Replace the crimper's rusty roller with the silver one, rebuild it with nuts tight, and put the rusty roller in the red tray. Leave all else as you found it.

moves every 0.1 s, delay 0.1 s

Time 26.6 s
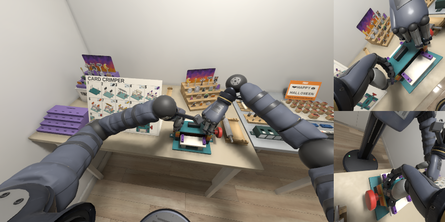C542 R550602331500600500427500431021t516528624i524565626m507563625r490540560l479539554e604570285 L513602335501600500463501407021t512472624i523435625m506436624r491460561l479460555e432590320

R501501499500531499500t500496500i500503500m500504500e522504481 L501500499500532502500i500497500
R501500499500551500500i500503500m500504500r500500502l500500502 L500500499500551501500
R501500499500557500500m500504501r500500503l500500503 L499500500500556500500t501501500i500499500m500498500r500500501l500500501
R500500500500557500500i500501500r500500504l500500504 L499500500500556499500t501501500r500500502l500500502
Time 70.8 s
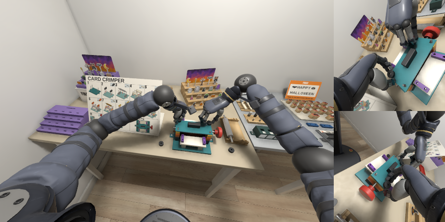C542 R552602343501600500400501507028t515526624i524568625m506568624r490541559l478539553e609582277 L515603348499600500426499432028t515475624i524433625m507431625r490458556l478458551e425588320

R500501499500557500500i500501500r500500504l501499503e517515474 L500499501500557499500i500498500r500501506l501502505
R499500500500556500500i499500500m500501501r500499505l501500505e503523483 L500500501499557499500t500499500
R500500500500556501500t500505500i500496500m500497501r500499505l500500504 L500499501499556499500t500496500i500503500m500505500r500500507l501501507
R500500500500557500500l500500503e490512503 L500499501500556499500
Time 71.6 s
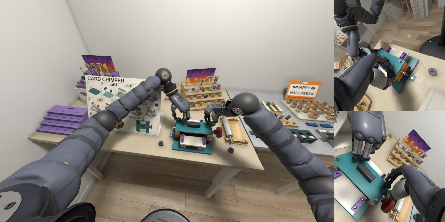C542 R552602343500600500484500599022t515527624i523564625m506565625r490540566l479539560e609591271 L515602348500600500418500557023t516473624i524434625m506435625r490459566l479461560e436583325

R500500500500449500500t503524492i499489497m500490496r500500497l501500497 L499500500500448500500t502475492i499511497m500511496l501500497
R500499500500444501500t501523492r500500497l501500497 L500500499500444500500t502482494i499507498m499509496r500500497e472513488
R500499501500443501500i499490497m500490497r500500497 L501500499500444500500t503479492i498509497m499510495r500500497l501499497e488519488
R500499501500444500500r500500497l500500498 L501499499500444499500
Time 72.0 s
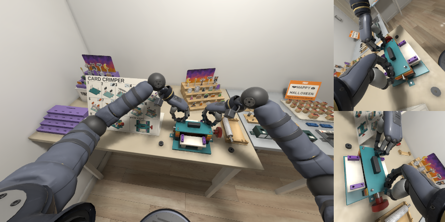C542 R552602343500600499422501562017t516531624i524562625m506563624r490540562l479539556e611587272 L515602348499600500401499486017t514469623i524436624m506437624r490459563l479461557e425589320

R500500501500443500500t500515495i499493498m499493497r500500499 L501499500500443499500t503486496i499506499m500506498l500500499
R499500500500442501500t500504499i499499500m500499499r500500501l500500501 L501499500501442500500t501497500i500501500m500501500r500500501l500501501e523508502
R499499500500448501500t500499500i499501500m500501500e475476530 L501499500501448500500t500501500i500499500m500499500r500500502l500500502
R500499500500470500500t500498500i500503500m500503500 L501499500501470500500t500502500i500498500m500498500l500500502
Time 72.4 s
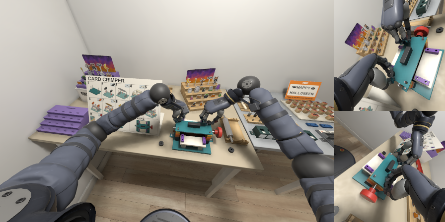C542 R552602343500600500402500482019t517529624i524563625m506563624r491540561l479539555e601579285 L515602348500600500445500416019t514470624i523436625m506436625r490460562l479461556e432593320

R500500500500498499500t499497500i500504500m500504500 L500499500500497501500t501503500i500496500m500496500
R500500499500529499500m500504500 L500500500500528501500
R500500499500550499500m500502500 L500500500500550501500i500499500
R501500499500556500500t499499500i500501500m500501500r500500501l500500501 L500500499500557500500t500501500i500499500m500498500r500500501l500500501
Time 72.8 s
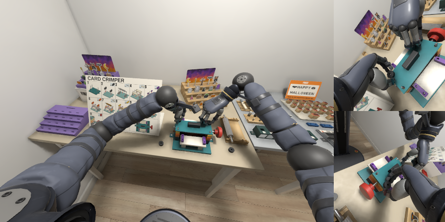C542 R552602343501600500400501495026t516526624i524567625m506568624r491540562l479539556e607582279 L515602348499600500435499424026t514473624i523432625m506433625r490459563l479460557e428591319

R500500500500557501500t499498500i500502500m500501500r500500502l500500502 L500499500500557499500t500502500r500500502
R500500500500556501500e512517477 L499500501500557499500l500500501
R499500499500556500500t499504500i500497500m500497501r499500503l500500503e497524488 L499499501500556499500t501497501i500502501m501503501r500500502l500500502
R499500500500557500500 L500499500499556499500i500503501
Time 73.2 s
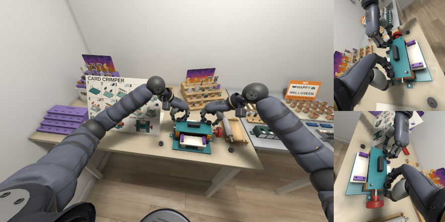C542 R552602343500600500431501572029t516525624i524569625m506569625r491540564l479539558e612589270 L515602348499600500400499499028t514475624i523432625m506431625r490460565l478461558e428587321

R500500500500554500500i500496500m500496500r500500502e487511506 L501500500500554499500t501496500i500504500m500504500
R500499501500535500500t500502500i500501500m500500499 L501499500500536499500t501496499
R499500500500513500500t501509497i499498499m500497498r500501499l501500498 Lt501488497i500505498m499506498r500500498l501500498
Rt502518494i499493498m500493497r500500497 Lt501479493i499509497m500509496r500500497
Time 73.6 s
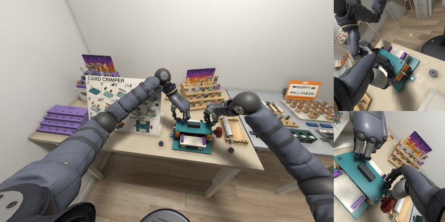C542 R552602343500600500487500599023t514528624i524566625m506565625r490540566l478539560e608592271 L515602348500600499419501559021t516472624i523436625m506436625r490460566l478461560e438583325

R500500500t503524491i499490497m500490496r500500497l501500497 Lt502474491i499511497m500511496r500500497l501500497
R500500501500497500500r500500497 L501500500500497500500t502476491m500511495r500500497
R500500501499478500500t503523492i499491497m499490496r500500497l501500497 L501500500501478500500t502476491r500500497l500500498
R500500500499455499500m499491497r500500497 L500500500501455501500t501478492i498508497m499509496r500500497l500500498
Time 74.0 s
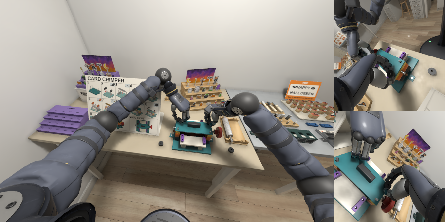C542 R552602343500600500481500598017t515531623i524563624m506563624r490540562l479539556e609592270 L515602348500600500416500554017t516470624i524439625m507437624r490460562l479460556e435584324

R500500500500444500500r500500497l500500498 L500500500500444500500t501481494i498506498m499507497r500500497l500499498
R500500501500442501500r500500497l500500498 L500500500500443499500t501486496i499504499m500506498l501499498
R500500501500443501500 L501500500500443499500t501488497i499504499m500505499r500499497l500499498e487509492
R499500501500444500500t502520493i498492498l500500498 L501500500500443500500t501490497i499503499m500504499r500500498
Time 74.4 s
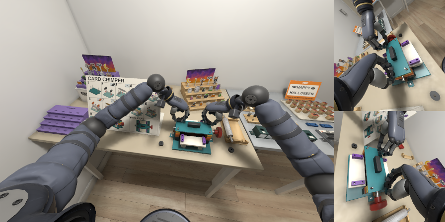C542 R552602343500600500415501553017t515531623i524563624m506563624r490540559l479539553e609588274 L515602348500600500403500475017t516469624i524438625m506436625r490460559l479460554e424589320

R499500501500443500500t500509498i499496499m500496499l500501500 L500500500500443500500t500495499i500501500m500502499r500500499
R499500500500442500500t499500500i500501500m500501500r500500501l500500501e472477533 L500500501500442500500t501500500i500499500m500500499r500500502l500500501
R499500500500458500500t499499500i500501500m500502500e481477524 L500500501500458500500t501501500i500498500m500499500
Rt499498500i500503500m500503500 Lt501502500i500497500m500497500r500500501
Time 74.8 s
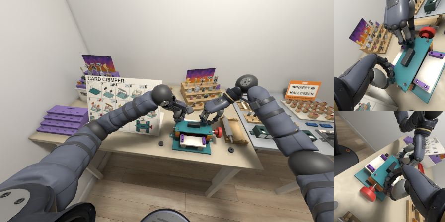C542 R552602343500600500404500473020t516529624i524564624m505563624r491540559l479540553e600579285 L515602348501600500453500412020t515471625i524437625m506435625r490459559l478459553e432591321

R500500500500514499500t499498499i500503500m500504500 L500500500500514501500t501503500i500496500m500496500
R500500500500541499500 L500501499500541501500t500504500i500496500r500500502l501501502
R501501499500554500500i501500500m500501500 L499501499499555501500m500498500l501502503
R501500499500557500500t500498500i500501500m500501500r500500502l500500502e525518468 L499499500499557500500
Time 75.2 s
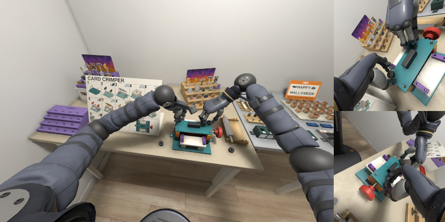C542 R552602343501600500400501506026t515527623i524567624m505567624r491540559l479539554e608583277 L515602348499600500428499431028t516475625i524432625m506432625r490460560l479460555e426589320

R501500499500557500500t500498501m500502501r500500503l501499502 L500499501500557499500i500499501m500499501r500500502l500501503
R500500500500556501500i500502501r500500503l501499502e509514481 L500500501500557499500l500500502
R499500500500556501500t500503501i500498501m501497501r499501505l500500504 L500499501499557499500t500494500i500504500m500505500r500500504l500500503e524493509
R499500500500557500500t500504500 L500500500499556499500i500506500
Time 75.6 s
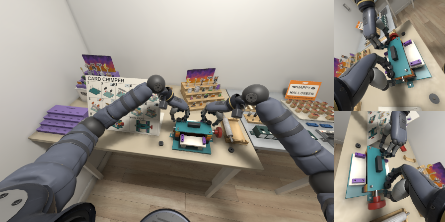C542 R552602343500600499439501579029t515525624i524568625m506569625r491540562l479538556e612589269 L515602348499600500400499510030t515476625i524431626m506431626r491460563l479461558e429586322

R500500500500546500500t500505500i500495500m501495500 L501500500500546499500m500505500
R500499501501524500500t501506499i499497499m500498499 L500499500500524499500t500494498i500503499m500502499
R500500500500496500500t501514496i499494498m499494497r500500498l501500498 L500499500500496500500t501486496i499506498m500505498r499500498l500500498
R499500499499467499500t502523492i498490497m499491496r500500497 L500500500501467501500t501478493i498509497m500509496r500500497l501500497
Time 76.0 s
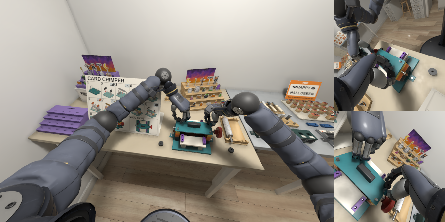C542 R552602343500600500485500599021t515528624i523564625m506564625r490541566l478539559e610590271 L515602348500600499418501557020t516471624i524437625m506436625r490460566l479461560e436583324

R500500500500450499500t503525491i499490497m500490496l501500497 L500500500501449501500t502477492i498510497m500510496r500500497
R500499501500444501500t502523492i499489497r500500497 L500499500500444500500t502476492i498512497m500511496r500500497l501499497
R500499501500444501500r500500497l501501498 L501500499500444499500t502480493i499510497m500509496r500500497e484517488
R500499501500444501500l501501498e484493521 L501500500500444499500t502482494i499509497m499508497r500500497l500500498e498518491
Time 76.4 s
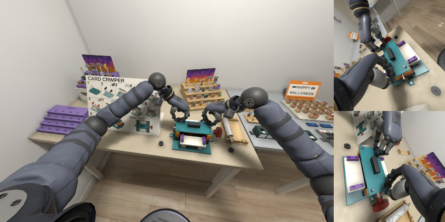C542 R552602343501600499423501564017t516531624i524562625m506563624r490540562l479539556e612586272 L515602348499600500401499488017t515469624i524438625m506437625r490460562l479461556e425589320

R500499500500443500500t501516495i498493498m499493498l500500499 L500499500500443500500t502487496i499505498m499505498l500500499
R500500500500442500500t500505499i499498499m500498499r500500501l500499501 L500500500500442500500t501496499i499501500m500502500r500500501l500500501
R499499500500446500500t500499500i500501500m500501500e471478532 L501499500500447500500t501501500i499499500m501499500
R499499500500467500500t499498500i500502500m501502500 L500499500500468500500t501502500i500498500m501498500
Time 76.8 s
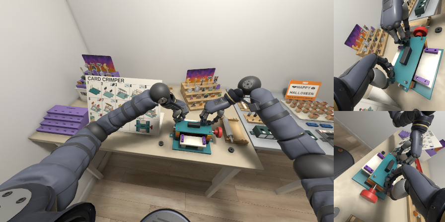C542 R552602343500600500401500484019t516530624i524563625m506563624r490540561l479539555e601580284 L515602348501600500444500417018t514471624i524437625m506437625r490460560l479460555e432592320

R500500500500495500500t499497500i500503500m500504500e500492503 L500500500500494501500t501503500i500496500m500497500
R500500499500526499500t499497500i500503500m500504500e521502484 L500501500500525502500t501503500i500495500m500496500r500500501
R501500499500548499500m500502500 L500501499500548501500t501504500i500495500m500496500r500500502l500500502
R501501499500556500500i500502500m500501500r500500501l500500501e528519467 L499500499500557500500t500502500m500497500e478496497
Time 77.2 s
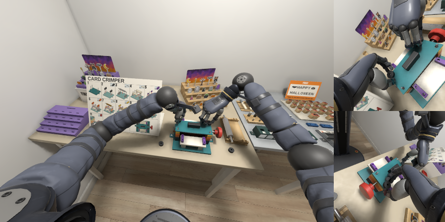C542 R552602343500600500400500493026t516526624i524567625m506567624r490540562l479539556e607580279 L515602348499600500437500422027t515474624i524433625m506433625r491460562l479460556e428591319

R500500499500557500500t499499500i500502500m500501500r500500502l500500502 L499500500499558500500t500501500r500500502
R499500499500556500500t499499500i500502500m500502501r500500502e512518477 L500500501499557500500r500500502l500500502
R500500500500556500500t499504500i500497500m500498501r500500503l500500503e499523487 L500499501500557499500t500496500i500503500m500503500r500500503
R500500500500557501500t500505500i500496500m500496500 L500499500499557499500t500495500i500504500m500505500
